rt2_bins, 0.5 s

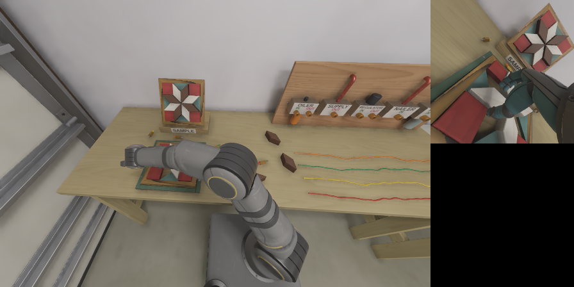R 366 424 913, 2 -1 -100, 100 -2 2, 51, tips 12 7 104, 18 70 106, 3 70 105. Base. Camera 16 164 1459, 65 3 -76, 5 -100 0

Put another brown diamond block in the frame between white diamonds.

0 158 51 146 128 128 109 92 129 130 128 128 128 128 128 128 128 128 128 128
